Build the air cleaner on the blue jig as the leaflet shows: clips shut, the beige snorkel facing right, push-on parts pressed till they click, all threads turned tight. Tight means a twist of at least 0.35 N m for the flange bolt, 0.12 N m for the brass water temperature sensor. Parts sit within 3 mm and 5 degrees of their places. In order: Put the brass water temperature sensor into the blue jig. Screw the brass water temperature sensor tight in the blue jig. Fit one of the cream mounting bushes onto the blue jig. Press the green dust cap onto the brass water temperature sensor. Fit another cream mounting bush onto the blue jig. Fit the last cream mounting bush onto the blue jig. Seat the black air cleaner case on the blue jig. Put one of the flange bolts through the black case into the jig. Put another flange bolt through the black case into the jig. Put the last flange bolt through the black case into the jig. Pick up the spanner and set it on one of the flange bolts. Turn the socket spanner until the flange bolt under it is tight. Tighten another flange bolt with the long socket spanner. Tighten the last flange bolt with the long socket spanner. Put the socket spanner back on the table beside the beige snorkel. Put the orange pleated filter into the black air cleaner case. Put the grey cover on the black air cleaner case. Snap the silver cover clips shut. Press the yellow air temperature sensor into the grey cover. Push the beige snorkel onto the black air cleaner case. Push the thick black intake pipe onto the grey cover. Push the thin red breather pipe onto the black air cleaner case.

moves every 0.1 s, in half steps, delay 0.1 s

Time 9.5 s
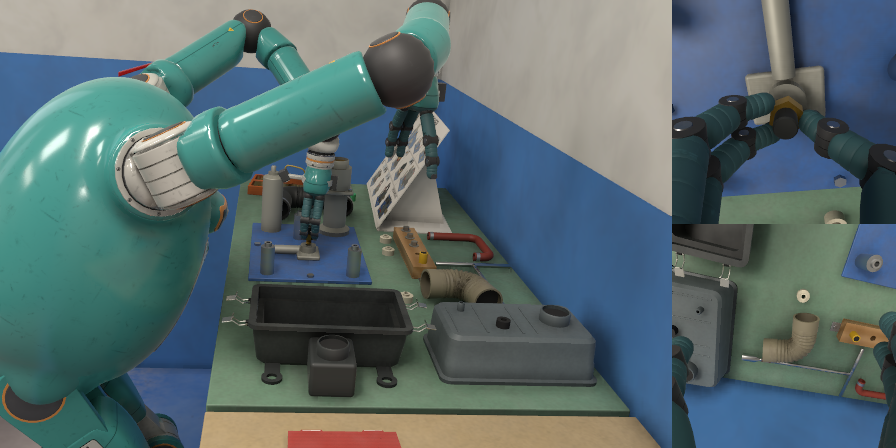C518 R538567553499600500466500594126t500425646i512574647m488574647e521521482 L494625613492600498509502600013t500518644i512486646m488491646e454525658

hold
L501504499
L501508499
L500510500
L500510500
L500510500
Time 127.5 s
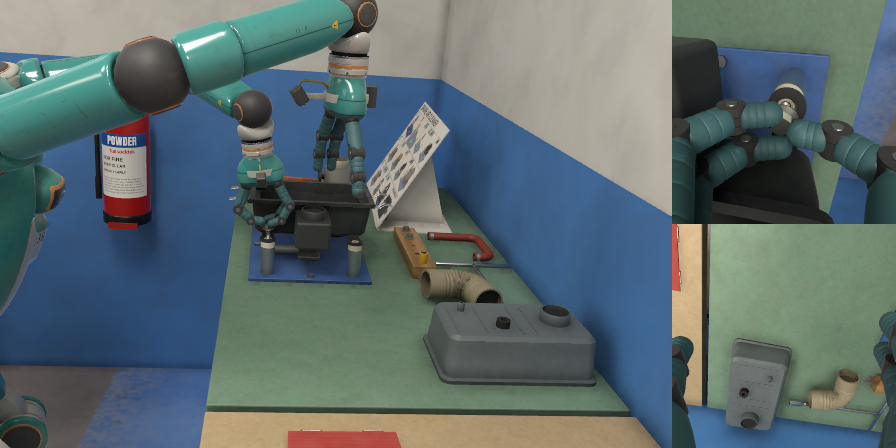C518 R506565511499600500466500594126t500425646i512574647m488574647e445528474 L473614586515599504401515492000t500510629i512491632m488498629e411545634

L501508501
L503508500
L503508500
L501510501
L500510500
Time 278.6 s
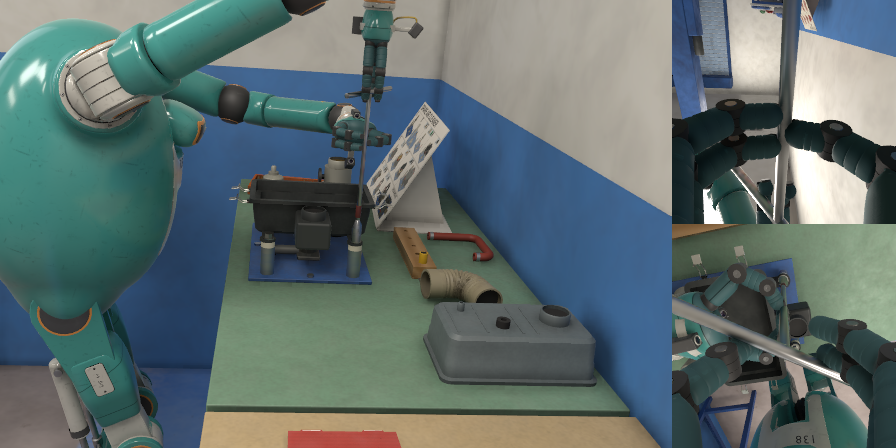C518 R520544588499600500497500400041t500471646i512525646m488531647e486497523 L518570587517501401599501517001t500509628i512491630m488491630e443569679

R500488500500438500500t500499500i500504500m500498499
R499470501499452501500t500497500i500505500m500501499
R494454500499482501500
R473444502m500502500
R445448503e477466492
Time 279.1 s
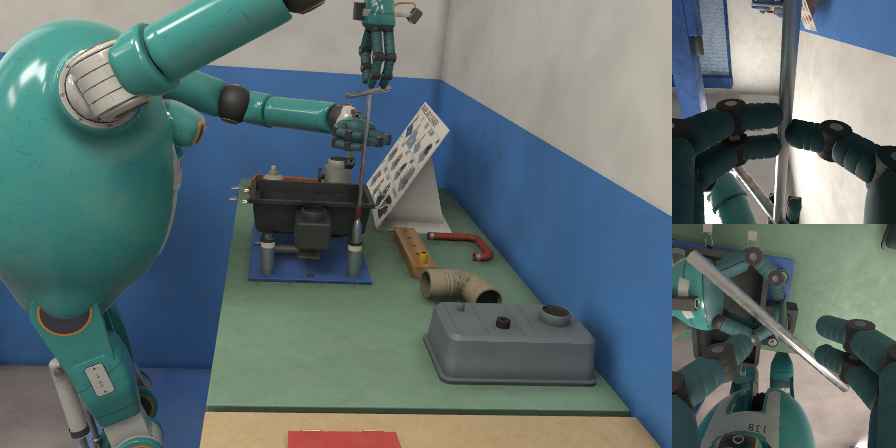C518 R519536588499600500529500404045t500468645i512531646m488530646e486496524 L518570587516501401599501517001t500509629i512491630m488491630e443569679

R412472503
R388504505
R378522504
R380522505e481480474
R380520505
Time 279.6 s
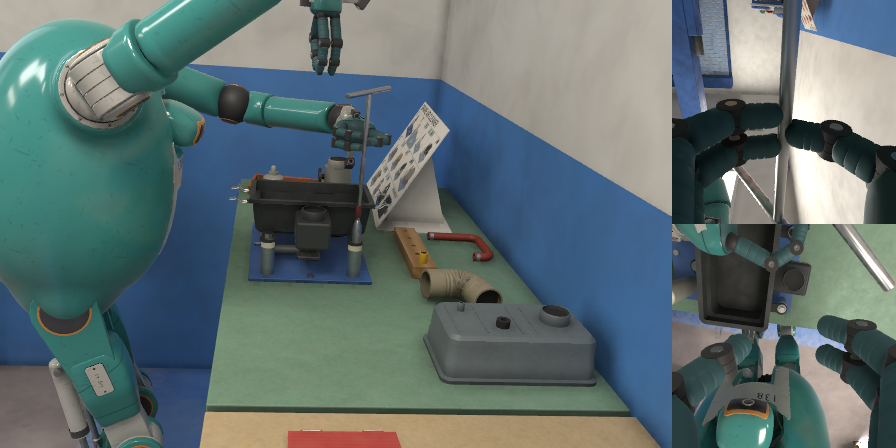C518 R492534589500600499529499404046t500468645i512531646m488531646e481490518 L518570587517501401599501517001t500509629i512491630m488491630e443570679

R377522505
R377522505
R388520505
R429512502e486482509
R475504501
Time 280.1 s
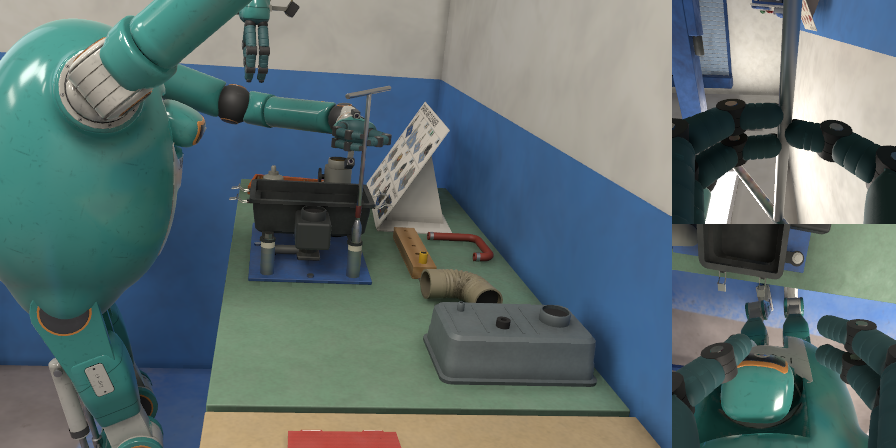C518 R461539590500600499529499404046t500468645i512531646m488531646e476484518 L518570587516501401599501517001t500509629i512491630m488491630e443570679

R499502501
hold
hold
hold
R500498500500472500500t500503500i500498500m500498500 L493450510
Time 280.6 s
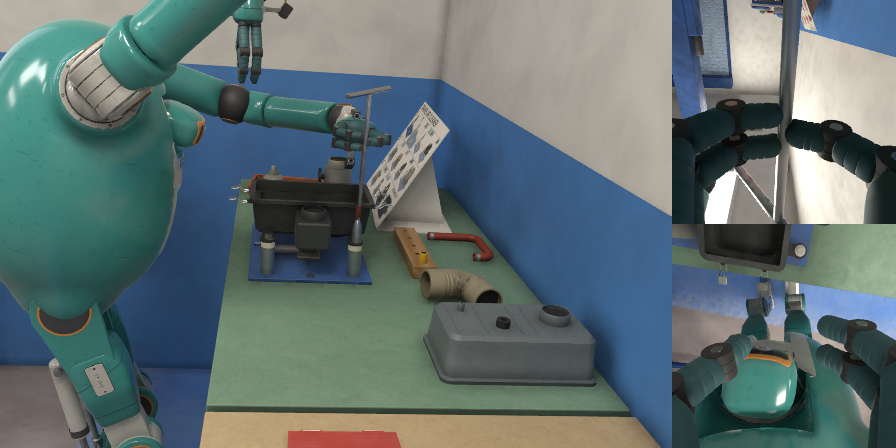C518 R460539591499600499529500404046t500468645i512531646m488531646e476483518 L518570587517501401599501517001t500509629i512491630m488491630e443570679

R500498500500444500500t500513497i500490498m500490498 L489398520
R499498501500434500500t500504500i500498500m500497500 L485366524500498497500t500480484i500518487m500519487
R500502500500432500500t500514496i500489498m500489498e516518504 L481380529
R500502500500432500500t500495501i500502501m500503501 L468408552500498500500
R500500500500434500500 L453444579499496501500
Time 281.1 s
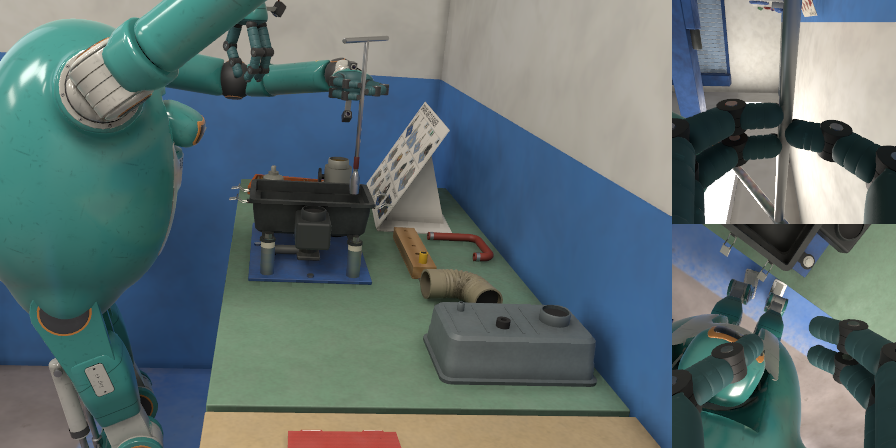C518 R460539591499600499568500427031t500477644i512525646m488524646e479486519 L516546592518501402598500518001t500510629i512491630m488492630e442556687

R500500503500434500500 L442474599497494500500
R499500501500432500500e513516507 L437490605499494499500
R500500500500434500500 L437500605500494500500
R500500497500434500500 L437506605500494500500
R500500500500434500500i500501500 L439520602500496500500
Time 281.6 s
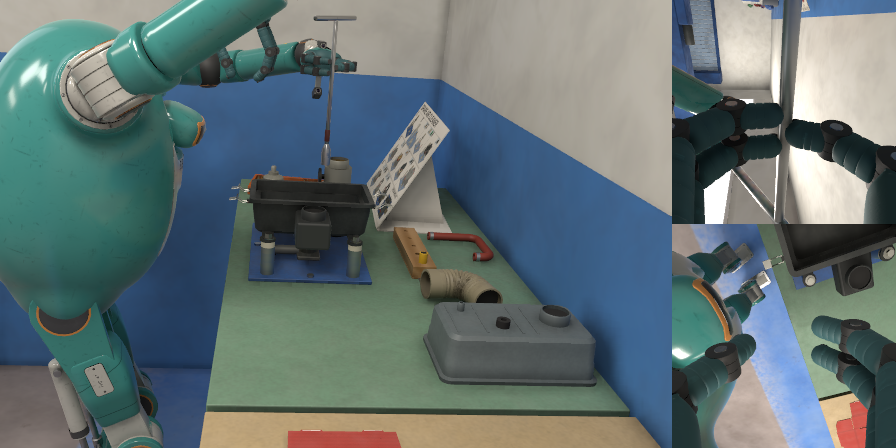C518 R460539591500600500599500487039t500471645i512527646m488527646e483492521 L499539621524501403597501524001t500510629i512491630m488492630e422553707

R502496507499438501500e510516512 L443542592500496500500
R519474535499460501500 L462566563
R539452564 L483582530
R551452581e489484572 L496594510
R554460586e477470571 L500582503
